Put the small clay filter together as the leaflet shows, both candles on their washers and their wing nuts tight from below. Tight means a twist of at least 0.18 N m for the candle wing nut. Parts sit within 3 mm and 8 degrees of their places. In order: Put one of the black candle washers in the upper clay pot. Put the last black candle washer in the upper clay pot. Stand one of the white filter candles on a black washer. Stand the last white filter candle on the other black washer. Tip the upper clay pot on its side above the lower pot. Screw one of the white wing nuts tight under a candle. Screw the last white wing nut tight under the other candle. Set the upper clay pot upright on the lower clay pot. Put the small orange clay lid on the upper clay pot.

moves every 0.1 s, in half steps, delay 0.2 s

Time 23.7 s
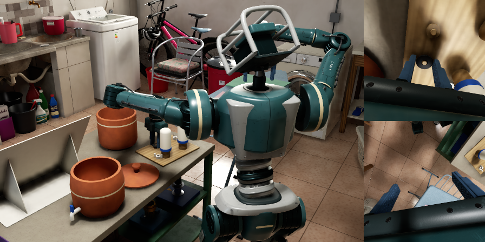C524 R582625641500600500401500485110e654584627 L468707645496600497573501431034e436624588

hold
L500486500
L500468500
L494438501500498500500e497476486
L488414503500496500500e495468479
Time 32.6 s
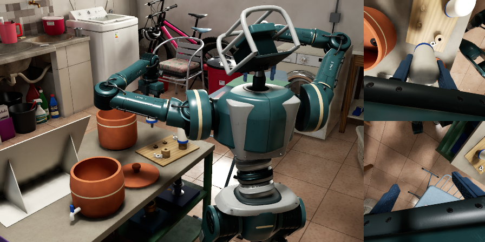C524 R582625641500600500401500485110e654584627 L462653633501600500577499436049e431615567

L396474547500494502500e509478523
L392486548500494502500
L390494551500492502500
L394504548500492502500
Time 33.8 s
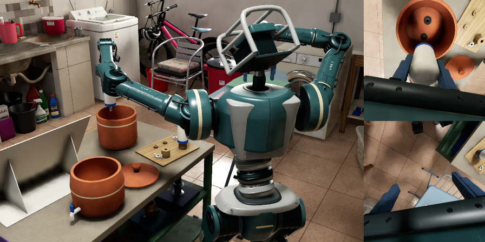C524 R582625641500600500401500485110e654584627 L417646652501600500584500445049e437609583

L499546506
L499564504
L500576502
L500582500
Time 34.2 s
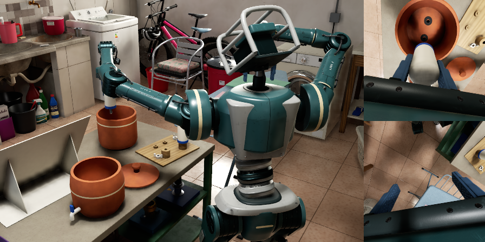C524 R582625641500600500401500485110e654584627 L417651653500600500584500445049e436611583

L500582500
L500580500e495520495
L500576498e496518499
L500560498e498514498
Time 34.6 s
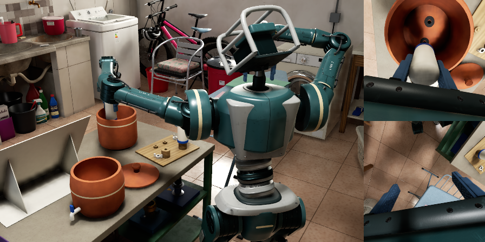C524 R582625641500600500401500485110e654584627 L417670653500600500584500445049e434618581

L502542500
L502518502
hold
hold
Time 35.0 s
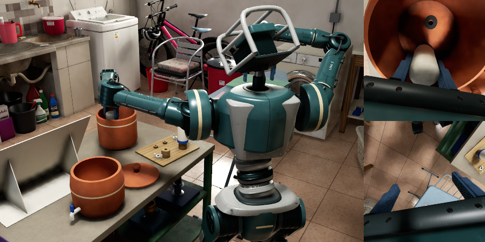C524 R582625641500600500401500485110e654584627 L417681653500600500584500445049e434620581

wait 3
L500502498
L500504498
L500506498
L500504498
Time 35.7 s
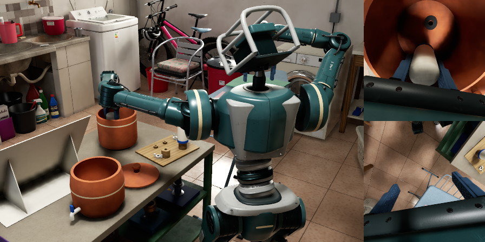C524 R582625641500600500401500485110e654584627 L417682653500600500584500445049e433620581

L499506496
L499508496
L500500500
L500500498
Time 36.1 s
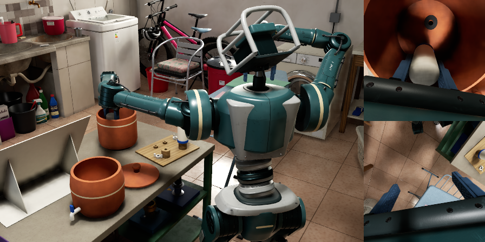C524 R582625640500600500401500485110e654584627 L417682653500600501584500445049e433621580

hold
hold
hold
hold
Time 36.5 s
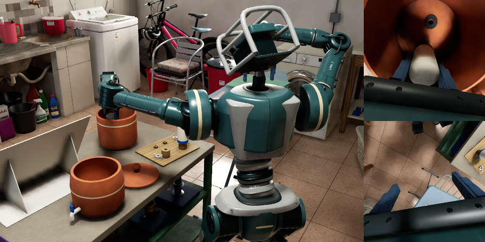C524 R582625641500600500401500485110e654584627 L417682653500600500584500445049e433621581

hold
L500498498
L500498500
L500500500
L500502500
L500504498
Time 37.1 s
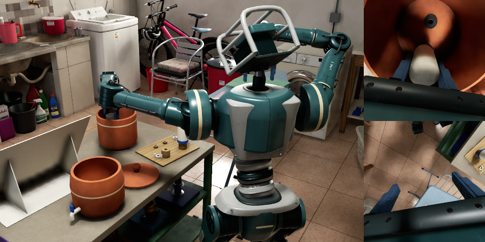C524 R582625640500600500401500485110e654584627 L417682653500600500584500445049e433621581

L497504497
L499506496
L500510498
L500512498
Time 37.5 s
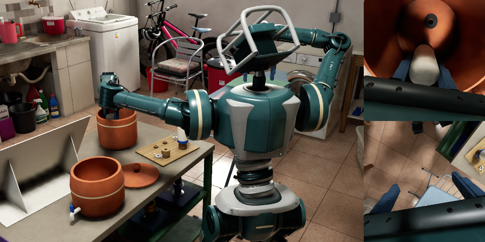C524 R582625640500600500401500485110e654584627 L417683652501600500584499445049e433621580

L500510500
L500508500
L500508500
L500508500
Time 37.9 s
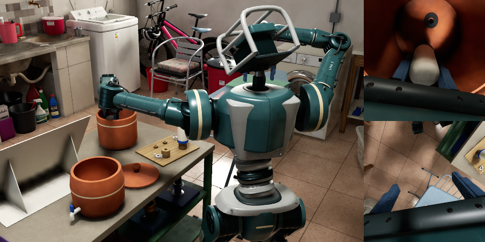C524 R582625641500600500401500485110e654584627 L417686652500600500584500445049e433622580

L500508500
L500510500
L500510500
L500510500
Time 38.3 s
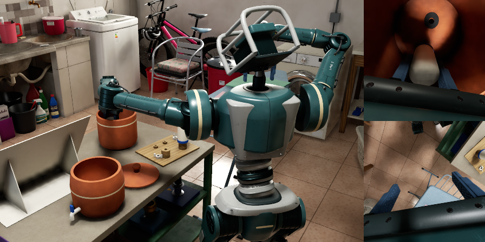C524 R582625641500600500401500485110e654584627 L417688652500600500584500445049e433622580

L500508500
L500508500
L500508500
hold
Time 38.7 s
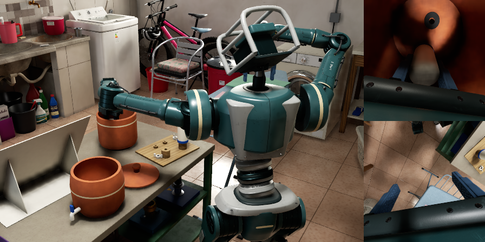C524 R582625641500600500401500485110e654584627 L417690652500600500584500445049e433623581

L500500500
hold
hold
hold
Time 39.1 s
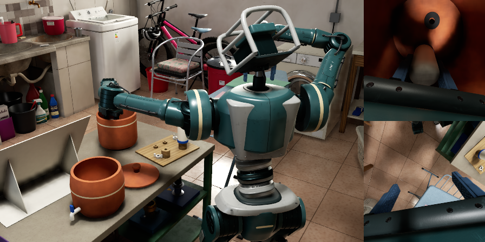C524 R582625641500600500401500485110e654584627 L417690652500600500584500445049e433623581

hold
hold
L500500500500500500515
hold
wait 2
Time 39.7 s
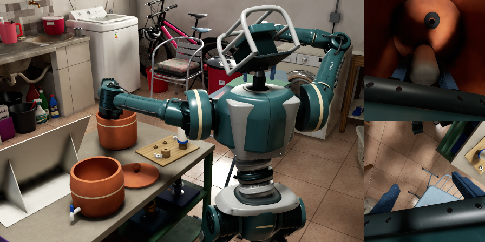C524 R582625641500600500401500485110e654584627 L417690652500600500584500445060e433623581

L500496500
L500480500
L500458500
L500430500
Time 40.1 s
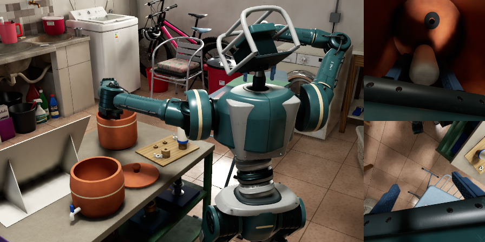C524 R582625641500600500401500485110e654584627 L417688652500600500584500445064e433623580

L504414499
L520412498500502500500
L542424497500504500503
L574444494500506500500
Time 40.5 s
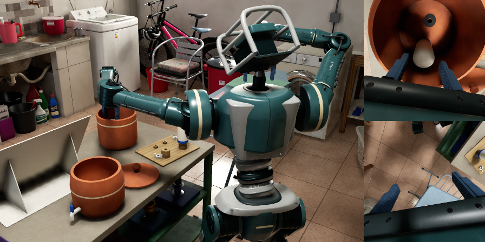C524 R582625640500600500401500485110e654584627 L417674652500600500584500445064e433620579

L600468490498506500500
L610482488498506500500e500488492
L612490488500506498500e502488498
L614498487500506498500e503490505
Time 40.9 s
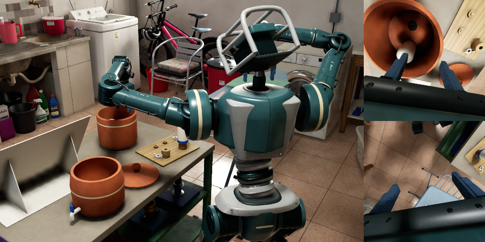C524 R582625641500600500401500485110e654584627 L438663650499600500581501441067e433616576

L616502487500506498503e507486515
L616508489500508498500
L616512489500508500500
L614520489500506500500
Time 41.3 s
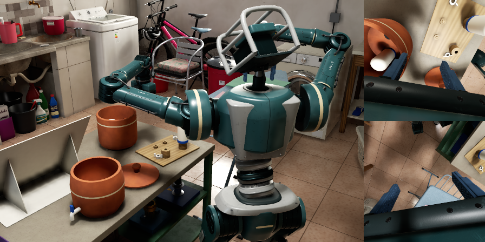C524 R582625641500600500401500485110e654584627 L459663648500600500578500438070e434614577

L612522490500506498500
L610526488500506498500
L608526489500506498500e530482555
L586522491500506498500
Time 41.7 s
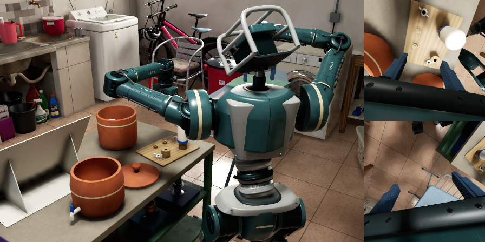C524 R582625640500600500401500485110e654584627 L483667645500600500575500434070e437611585

L562516495
L530508497
hold
L500500500
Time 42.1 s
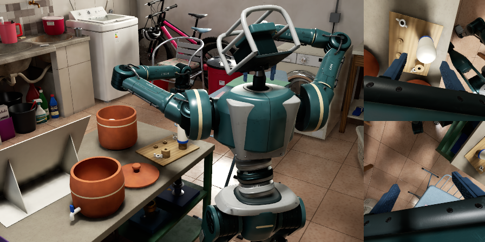C524 R582625641500600500401500485110e654584627 L500671644500600500573500432070e443608596

hold
L500504500
L500518502
L500538502500502502500
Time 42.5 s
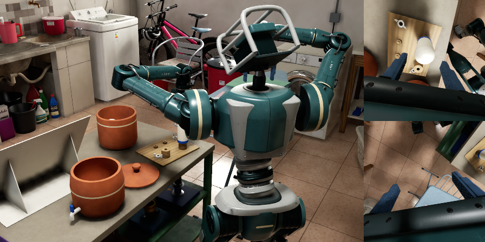C524 R582625641500600500401500485110e654584627 L500671644501600500573500432070e443609596

L500558502
L502568500500500500500
L500560498
L500542500e501510506
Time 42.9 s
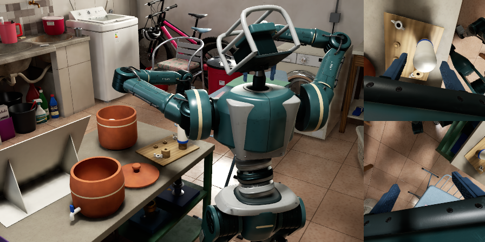C524 R582625641500600500401500485110e654584627 L500680644500600500572500431070e443611598

L500520500
hold
hold
L500500500500500500470
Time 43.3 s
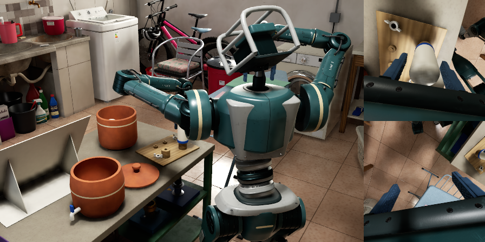C524 R582625641500600500401500485110e654584627 L500688644500600500573500431070e444615600

hold
hold
hold
hold
hold
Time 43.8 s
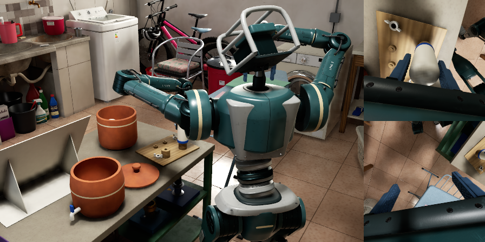C524 R582625641500600500401500485110e654584627 L500688644500600500573500431049e444615600

hold
hold
L500486500
L500468500
L498446502
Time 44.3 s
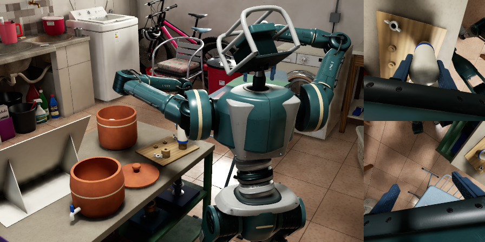C524 R582625641500600500401500485110e654584627 L500687644500600500573500431049e444614599

L489430505
L460420513500496500500
L427420524500492500500
L406426531500492500500
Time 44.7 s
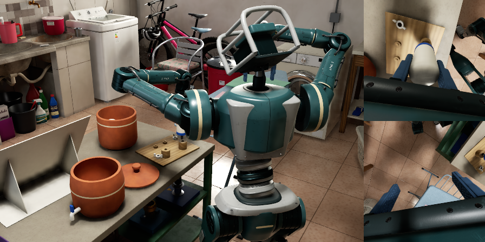C524 R582625641500600500401500485110e654584627 L497673645500600500573500432049e442610595

L401436534500494500500e486490466
L399440534500494500500e492488475
L397440535500492502500
L395440535500492502500
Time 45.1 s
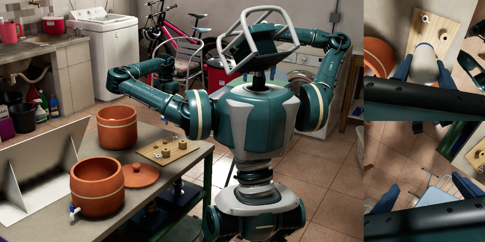C524 R582625641500600500401500485110e654584627 L478660651501600500576500435049e439609589

L397442535500492502500
L393446536500492502500
L393454536500494502500
L390470539500494500500
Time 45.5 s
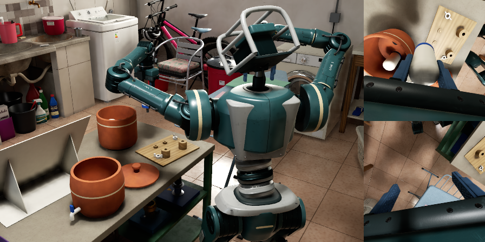C524 R582625641500600500401500485110e654584627 L453647659500600500580500441049e439607588

L390490539500494502500
L411510532500494502500
L437520522
L468516513
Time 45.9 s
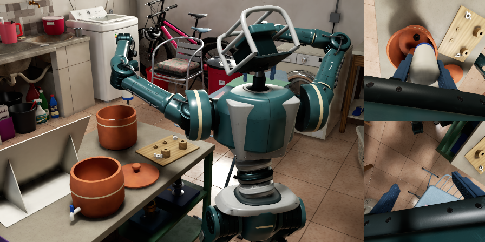C524 R582625641500600500401500485110e654584627 L433643666501600500583499444049e442606593

hold
L500500502500498502500
hold
hold
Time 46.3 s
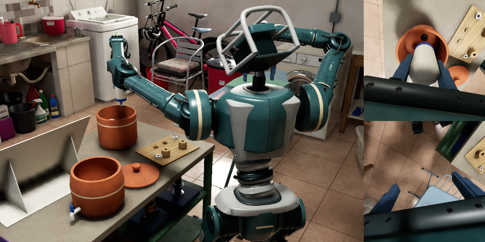C524 R582625641500600500401500485110e654584627 L427646668500600500583500445049e444608597

L500522500e495504495
L500548498e488514490
L498570498e485522487
L498578498
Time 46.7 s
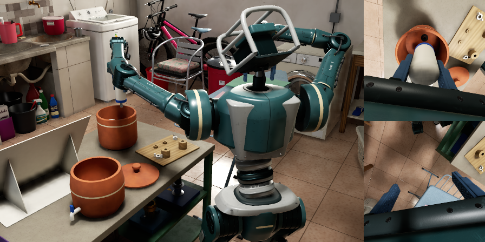C524 R582625640500600500401500485110e654584627 L427651668500600500584500445049e443609596

L500578500
L500578500
L502578500
L500574500
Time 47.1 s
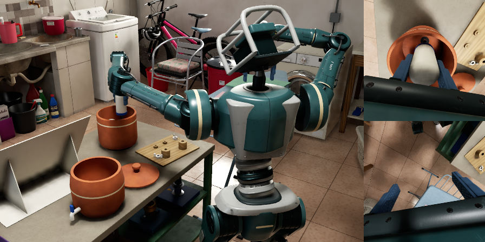C524 R582625641500600500401500485110e654584627 L427665668500600500584500445049e441613595

L500558500
L500538500500502500500
L502518500
hold
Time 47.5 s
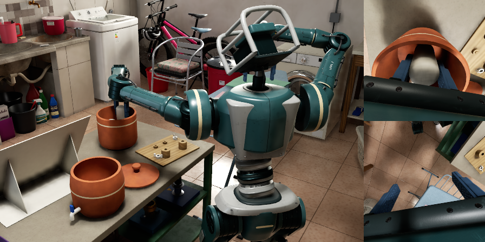C524 R582625641500600500401500485110e654584627 L427680668500600500584500445049e440620595

L500498500
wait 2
L500502498
L502504498
L500506498
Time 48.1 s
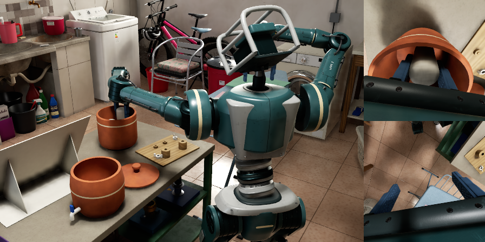C524 R582625641500600500401500485110e654584627 L427681668500600500583500445049e439620595

L500506500
L500504498
L499502496
L499504496
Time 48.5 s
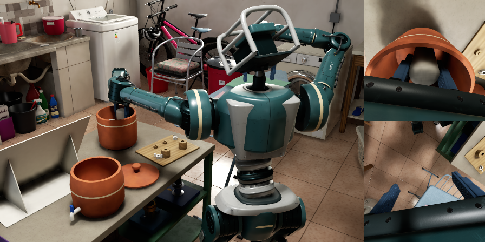C524 R582625641500600500401500485110e654584627 L427683667500600500583500445049e439621595

L500508498
L500510500
L500510500
L500510500
